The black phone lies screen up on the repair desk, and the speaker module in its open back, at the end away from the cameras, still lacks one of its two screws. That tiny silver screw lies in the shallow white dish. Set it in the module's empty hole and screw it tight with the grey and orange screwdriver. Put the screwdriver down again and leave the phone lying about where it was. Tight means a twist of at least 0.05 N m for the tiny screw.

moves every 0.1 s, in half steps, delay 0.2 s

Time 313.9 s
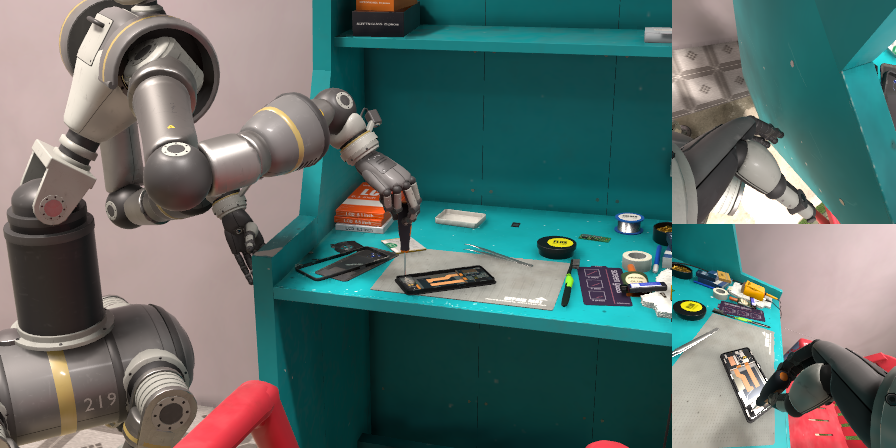C519 R526632635517597515571499430014t513525604i521552606m506549605r492537547l482535542e444600590 L464668675525541412469418453081t513510603i518411604m503411605r489410602l476412586e390663750

R505500497502440499500e448514495
R505500497502426499500
R506502499500424500500
R509502500499422498500m500500501
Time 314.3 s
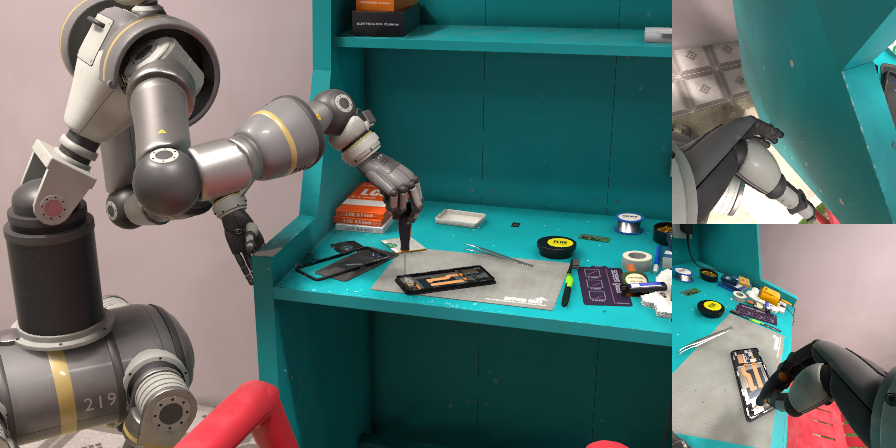C519 R526632635512597519585500448014t514524605i521552606m506549604r492537547l482535542e439602589 L464668675525541412469418453081t513510603i518411604m503411605r489410602l476412586e391663749

R506500499499422498500
R505502502500424500500
R506502504500424500500
R506500504500422500500t501511497m499497498
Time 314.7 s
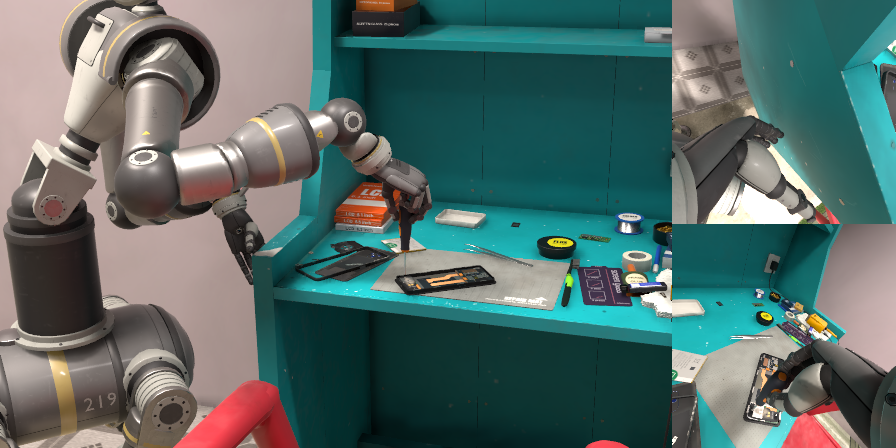C519 R527632635499597523600500503014t515524605i521552606m506549605r492537547l482535542e434602589 L464668675525541412469418453081t513510603i518411604m503411605r489410602l476412586e391663749

R505500504500422500500
R503500505502422499500
R503502505502422499500
R503502505499422498500m501500500
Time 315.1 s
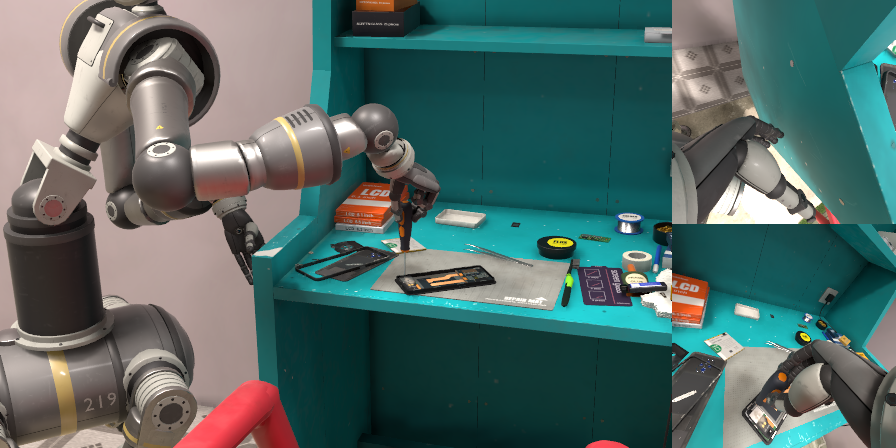C519 R528632636487597519582500557014t515524605i521552606m505548604r492537547l482535542e442599589 L464668675525541412469418453081t513510603i518411604m503411605r489410602l476412586e391663749

R503500505499428498500e565456512
R502500504500456500500
R499500503500484500500
Rt500511497
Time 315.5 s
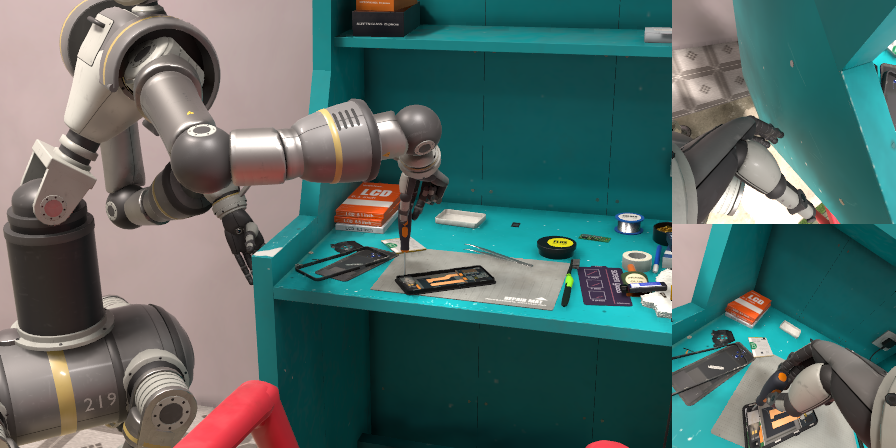C519 R529632637479597509535499594014t514524605i521552606m505548604r492537547l482535542e457591592 L464668675525541412469418453081t513510603i518411604m503411605r489410602l476412586e391663749

R500502500
Rt501514496i497489496m500498499
Rt502521493i497485495m499495498l500500501
R500504500t503523492i497484494m499494497
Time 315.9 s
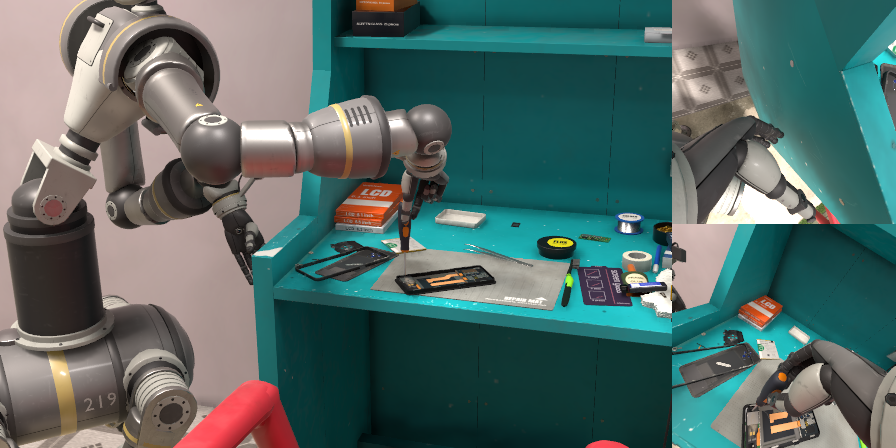C519 R528632637478597508532499595014t514524605i521552606m506548604r492537547l482535542e458591592 L464668675525541412469418453081t513510603i518411604m503411605r489410602l476412586e390663749

R500506500t502519494i498486495m499495498
R500508500t502517495m500497499
Rt502519493i497485494m500496498
R499510498t503521492i497484494m500495498l500500499
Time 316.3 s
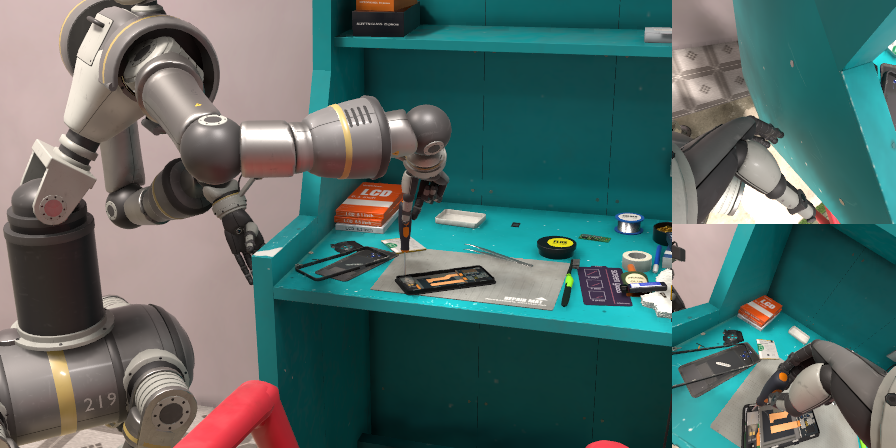C519 R528632637479597508532499595013t513525605i521552606m505548604r492537547l482535543e458591592 L464668675525541412469418453081t513510603i518411604m503411605r489410602l476412586e390663750

R499512498t503522492
R499512498
Rt502522492i496484493
R499512498
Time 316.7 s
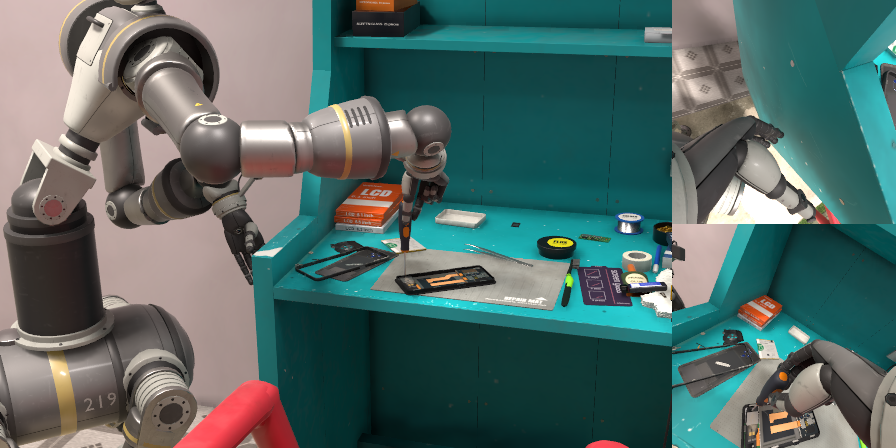C519 R528633637479597509532499595012t513525604i521552606m505548604r492537547l481535543e458591592 L464668675525541412469418453081t513510603i518411604m503411605r489410602l476412586e390663750

hold
hold
R498512496498516501500
R497512495498530501500
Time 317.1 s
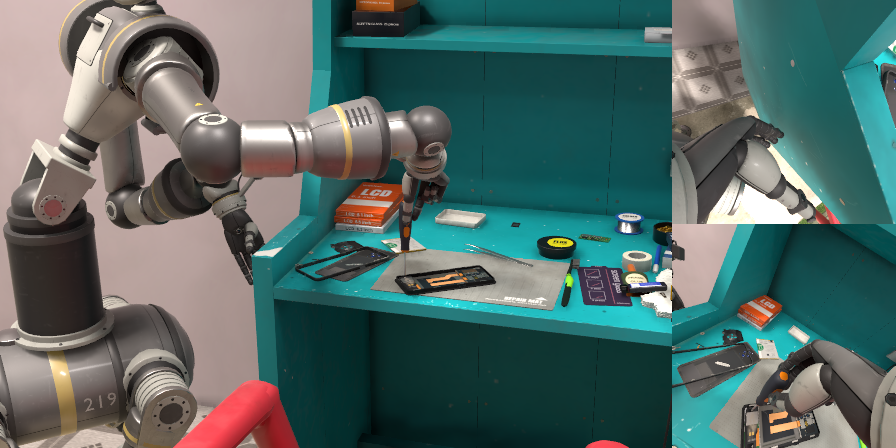C519 R529633637479597509532499595012t513525604i520552606m505548604r492537547l481535542e458591592 L463668675525541412469418453081t513510603i518411604m503411605r489410602l476412586e390663750

R497512495501536502500
R498512496501538502500
R497512495499538503500
R495512496498536501500
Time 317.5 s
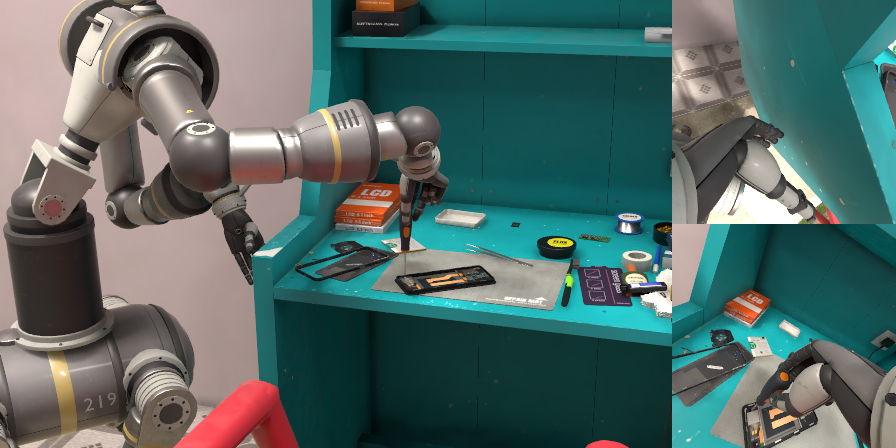C519 R529633637481597512548499588012t511526604i520552605m505549604r492537547l481535542e453594591 L463668675525541412469418453081t513510603i518411604m503411605r489410602l476412586e390663750

R496512497500524500500t507521492i497483493m500493497
hold
hold
R499512498499512503500
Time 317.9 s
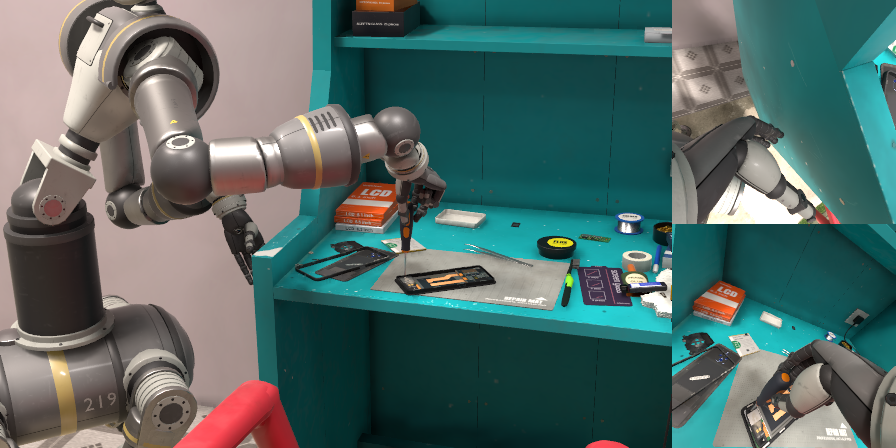C519 R528633636484597516568498574012t509526604i521552605m505549605r492537547l481535542e447598590 L463668675525541412469418453081t513510603i518411604m503411605r489410602l476412586e390663749

R498510496499524503500e479498495
R496510497498528501500t507520493i495482493e475500495
R496510497498528501500
R496510497501528502500
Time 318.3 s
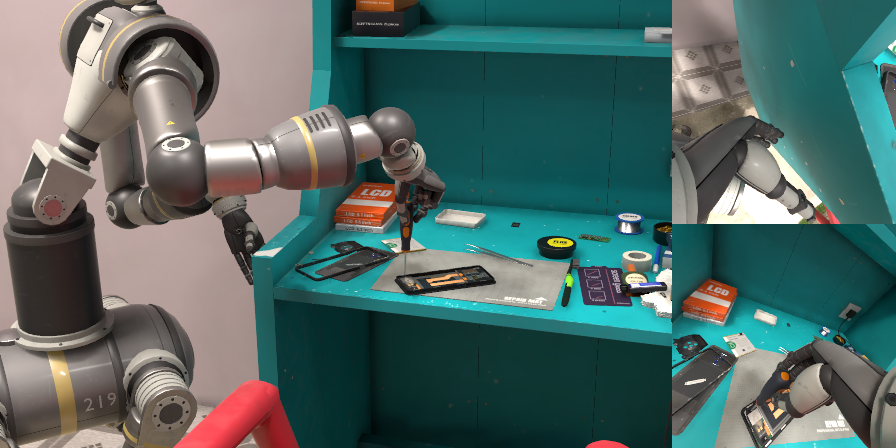C519 R528633636485597518574499567011t510527603i522552605m505549605r492537547l481535542e445598589 L464668675525541412469418453081t513510603i518411604m503411605r489410602l476412586e390663749

R496510497501528502500t509520493i495481492
R496510497500528500500
R496510497500528500500
R497510499499518503500
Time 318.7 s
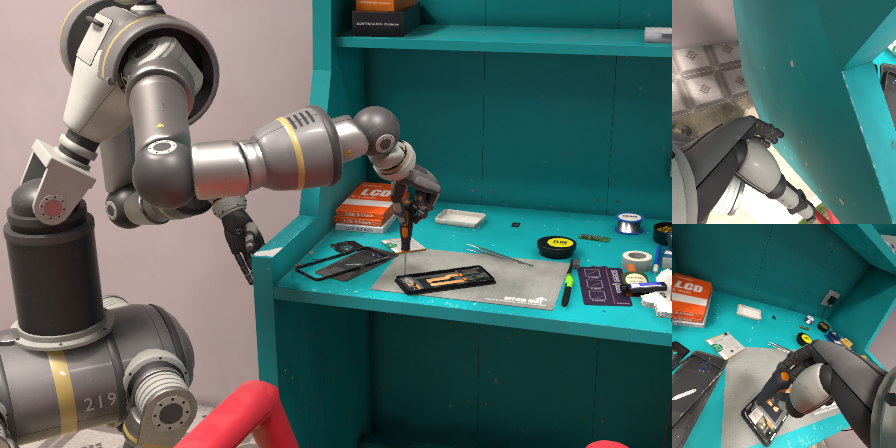C519 R528633635490597521587499549010t510527603i524551605m505548604r492537547l481535542e439599589 L464668675525541412469418453081t513510603i518411604m503411605r489410602l476412586e390663750

Rt511519493i491481492m500496499
hold
hold
Ri493481492m500498498
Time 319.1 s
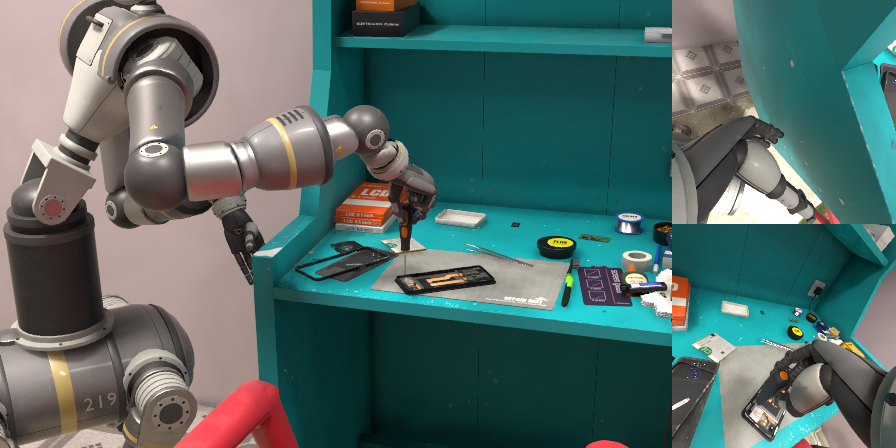C519 R528633635491597521592499540009t510528603i525551605m505547604r492537547l481535542e438600589 L464668675525541412469418453081t513510603i518411604m503411605r489410602l476412586e390663750

hold
Ri496481492m501501500
R497514499t503520492i499482493
R497514499500508500500t501520492m501503502
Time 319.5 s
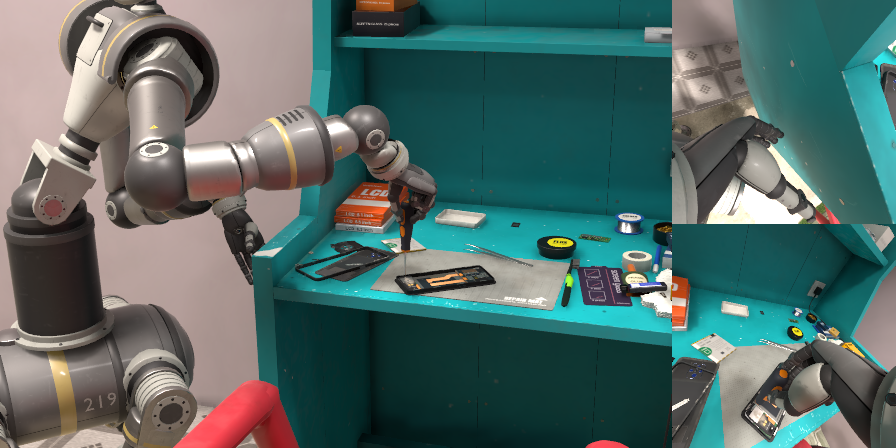C519 R528633635492597521592499540010t517526604i518554606m505544603r492537547l481535542e438600589 L464668675525541412469418453081t513510603i518411604m503411605r489410602l476412586e390663750

R496514497500522500500i496480492
R495514498499532503500
R495514498499538503500t500518493
R495514498499538503500i497480493m500500501
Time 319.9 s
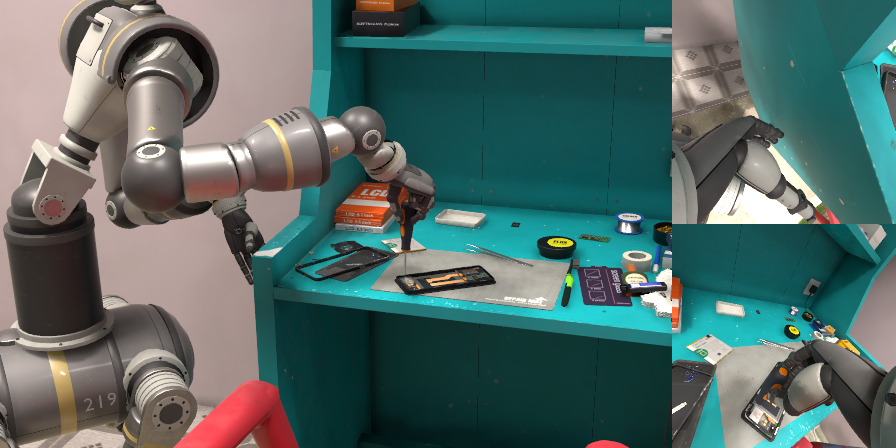C519 R528633635495597523595498530010t517528604i520555606m505546604r492537547l481535542e436600589 L464668675525541412469418453081t513510603i518411604m503411605r489410602l476412586e390663750

R495514498499538503500
R495514498499532503500e490498498
Rt502518494i497478492m500499500
hold
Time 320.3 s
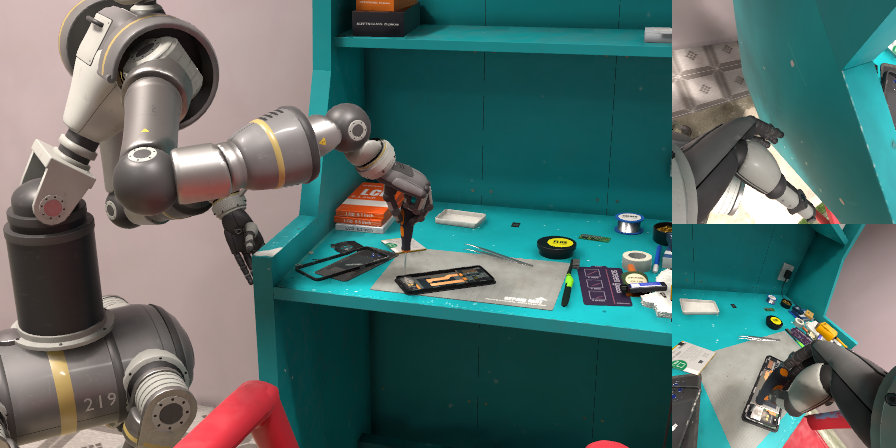C519 R527633635501597523600498503011t514528603i520555606m505547604r492537547l481535542e433601588 L464668675525541412469418453081t513510603i518411604m503411605r489410602l476412586e390663750

R498514501501502502500
Ri494478491m500498499
hold
R497512499499506503500
